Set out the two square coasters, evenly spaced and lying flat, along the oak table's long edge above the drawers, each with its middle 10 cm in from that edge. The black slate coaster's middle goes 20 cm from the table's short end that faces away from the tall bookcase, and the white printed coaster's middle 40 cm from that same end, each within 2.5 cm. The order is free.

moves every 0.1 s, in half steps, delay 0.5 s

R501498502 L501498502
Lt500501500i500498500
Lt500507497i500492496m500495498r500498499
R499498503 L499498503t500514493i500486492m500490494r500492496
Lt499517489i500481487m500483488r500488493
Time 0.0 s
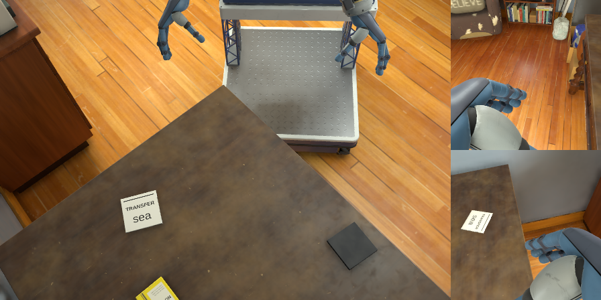C561 R457716439538566435410542489081t513490603i518589604m503590605r489590602e493613516 L559718421466575444406474522080t513510603i518411604m503411605r489410602e563614504

Lt500514489i500485490r500483488
Lt500508492i500491492m500491493
Li500496496m500494496r500492493
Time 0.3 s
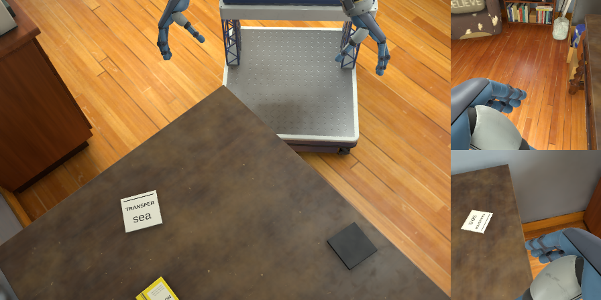C561 R457716439538566435410542489081t513490603i518589604m503590605r489590602e493613516 L559718421466575444406474522080t513511603i518410604m503410605r489410602e563614504

Li500498497r500496497
Li500501500m500499500r500501500
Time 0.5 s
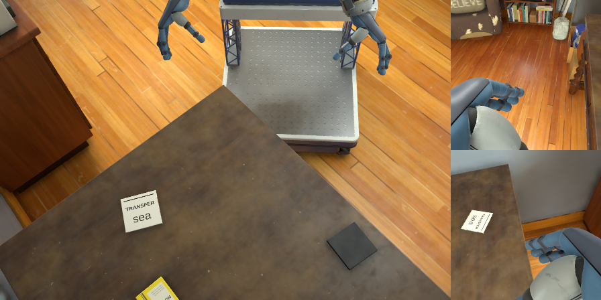C561 R457716439538566435410542489081t513490603i518589604m503590605r489590602e493613516 L559718421466575444406474522080t513520599i518403601m503404601r489405600e563614504

L500504488499504498500t500494506i500513509m500512509r500512509
L499510465500508496500t500488509
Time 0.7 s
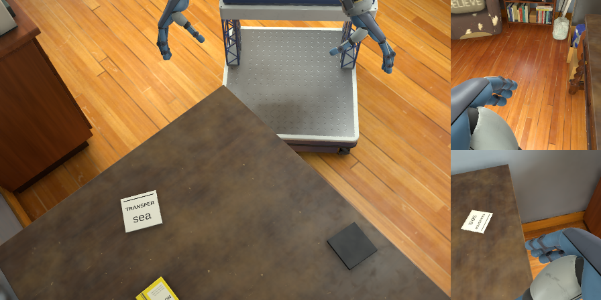C561 R457716439538566435410542489081t513490603i518589604m503590605r489590602e493613516 L559718421466575444406474522080t512529592i518392593m503394594r489395593e563614504

L497518438500514493500i500506505m500506504r500507506
L496526418499520491500i500502501m500502501r500504503
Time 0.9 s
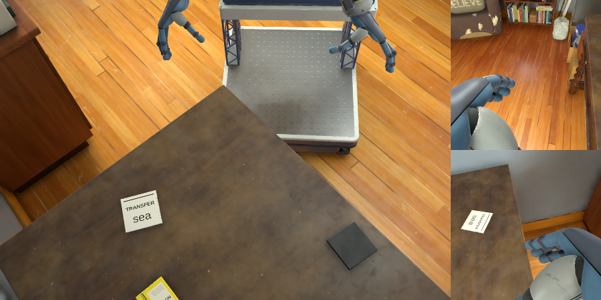C561 R457716439538566435410542489081t513490603i518589604m503590605r489590602e493613516 L559718421466575444406474522080t513531590i518390591m503391592r489390589e563614504

L494532407498522489500t500499500i500504501m500503500r500502501
L493534403497524488500t500506496i500503501m500503502
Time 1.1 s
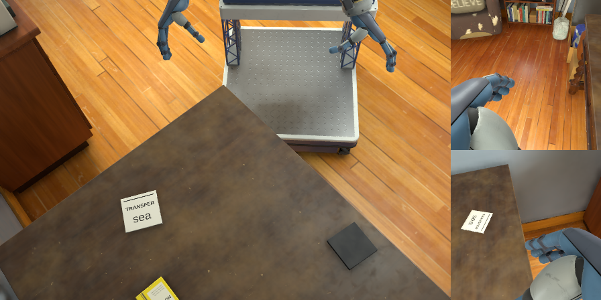C561 R457716439538566435410542489081t513490603i518589604m503590605r489590602e493613516 L559718421466575444406474523080t513530590i518391591m503390592r489391589e563614504

L493534403497524488500t500501500i500501501
L494534404498522489500t500498501
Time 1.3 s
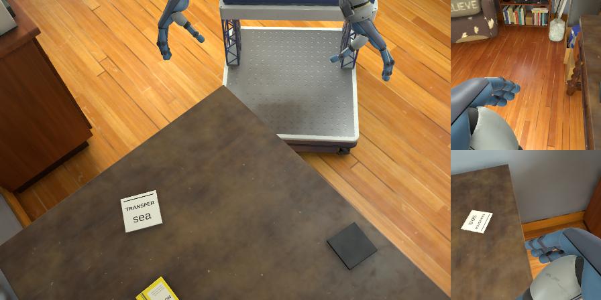C561 R457716439538566435410542489081t513490603i518589604m503590605r489590602e493613516 L559719415465576446407476526080t512523596i518401598m503400599r489400596e562615500

L494536404498522489500t500497502
L493538405497524488500t500497502
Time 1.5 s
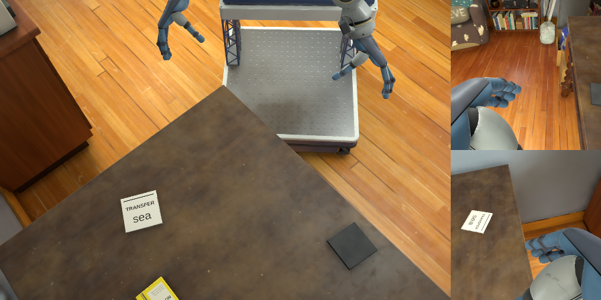C561 R457716439538566435410542489081t513490603i518589604m503590605r489590602e493613516 L558723405464578448408480534080t513519598i518401598m503400599r489401598e561617491

L494540407497524488500t500491503i500506502m500504501
L494542407496524490500t500499500i500500501m500501500
